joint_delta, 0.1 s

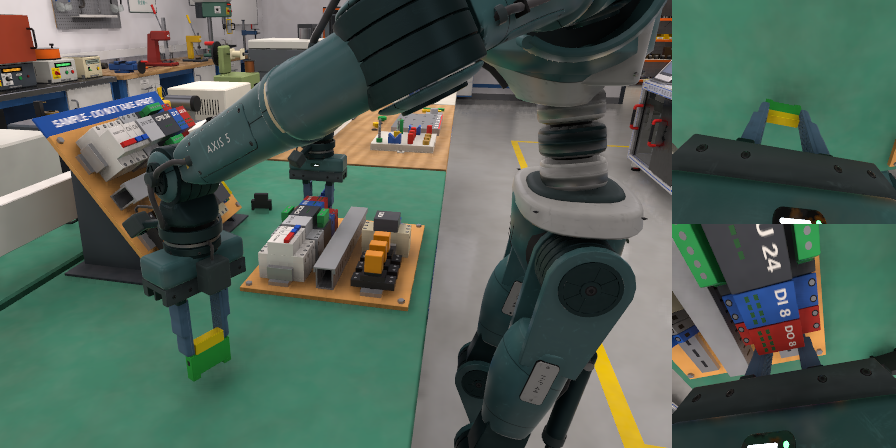R joints 76 28 -110 93 74 -65 -18, 429 -110 47, 0 0 -100, 100 -1 0, 31. L joints 70 61 -99 87 81 -63 1, 448 382 61, 0 0 -100, -45 -89 0, 41. Torso joints 492. Base. Camera 171 865 420, 21 -91 -37, -98 -22 0

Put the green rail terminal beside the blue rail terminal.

R500499500500497500502491 L541521497533513466505491 T501 B500500500
